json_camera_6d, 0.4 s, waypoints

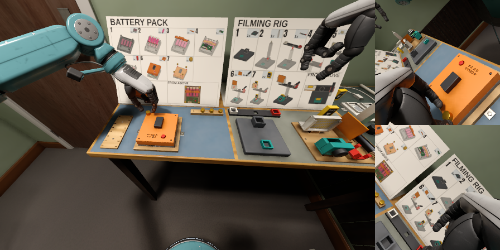R 280 -124 276, 0 66 75, -15 -74 65, 16, tips 15 25 125, 15 69 126, 6 43 74. L -136 -55 421, 0 66 75, -99 -12 10, 14, tips 15 -26 125, 16 -67 125, 6 -44 74. Base. Head -9 49. Camera 342, 0 -66 -75
{"right": {"position": [0.280, -0.124, 0.276], "rotation": [-0.988, 0.119, -0.099, -0.154, -0.743, 0.652], "gripper": 0.016, "thumb": [0.015, 0.025, 0.125], "index": [0.015, 0.069, 0.126], "middle": [0.006, 0.043, 0.074]}, "left": {"position": [-0.136, -0.055, 0.421], "rotation": [-0.160, 0.741, -0.652, -0.987, -0.121, 0.105], "gripper": 0.014, "thumb": [0.015, -0.026, 0.125], "index": [0.016, -0.067, 0.125], "middle": [0.006, -0.044, 0.074]}, "base": [0.000, 0.000, 0.000], "head": [-0.156, 0.849]}

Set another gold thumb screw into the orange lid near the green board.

{"right": {"position": [0.281, -0.123, 0.275], "rotation": [-0.988, 0.119, -0.099, -0.154, -0.743, 0.651], "gripper": 0.017, "thumb": [0.015, 0.024, 0.125], "index": [0.015, 0.069, 0.126], "middle": [0.006, 0.044, 0.074]}, "left": {"position": [-0.146, -0.089, 0.397], "rotation": [0.332, 0.708, -0.623, -0.943, 0.246, -0.222], "gripper": 0.016, "thumb": [0.015, -0.025, 0.125], "index": [0.015, -0.068, 0.125], "middle": [0.006, -0.044, 0.074]}, "base": [0.000, 0.000, 0.000], "head": [-0.157, 0.849]}
